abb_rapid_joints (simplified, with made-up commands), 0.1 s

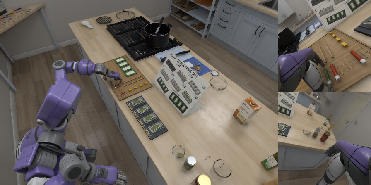R joints 154 73 -77 122 -86 99 -130, 414 -270 1170, 0 0 -100, 100 0 0, 96, tips 15 -12 123, 21 106 124, 4 106 125, -13 107 122. L joints 118 118 -87 125 67 -61 43, 342 516 942, -1 0 -100, -87 -50 1, 39, tips 15 -9 124, 15 -84 126, 6 -43 74, -10 -40 66. Torso joints 370. Base. Camera 539 -464 1953, 0 66 -75, 100 0 0
T_ROB_R: MoveAbsJ [154.2,72.8,-76.7,122.1,-85.7,99.0,-130.5], v10, fine, tool0;
T_ROB_R: g_MoveTo 96.0;
T_ROB_R: Set_thumb [14.9,-12.0,123.1];
T_ROB_R: Set_index [21.1,105.6,124.2];
T_ROB_R: Set_middle [3.9,106.3,125.3];
T_ROB_R: Set_ring [-12.5,106.7,121.6];
T_ROB_L: MoveAbsJ [118.1,118.0,-87.2,124.5,67.4,-61.2,42.8], v10, fine, tool0;
T_ROB_L: g_MoveTo 39.3;
T_ROB_L: Set_thumb [14.6,-9.2,124.2];
T_ROB_L: Set_index [14.6,-83.9,125.8];
T_ROB_L: Set_middle [6.3,-43.3,73.9];
T_ROB_L: Set_ring [-9.8,-40.1,66.1];
Set_torso [369.7];
Set_base [0.0,0.0,0.0];

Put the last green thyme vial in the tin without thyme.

T_ROB_L: MoveAbsJ [117.7,118.0,-88.3,124.6,66.4,-60.0,43.5], v50, fine, tool0;
T_ROB_L: g_MoveTo 33.4;
T_ROB_L: Set_thumb [14.6,-14.2,124.2];
T_ROB_L: Set_index [14.7,-79.9,124.8];
T_ROB_L: Set_middle [6.3,-43.3,73.4];
T_ROB_L: Set_ring [-9.8,-40.2,65.4];
Set_base [-0.1,0.0,0.0];
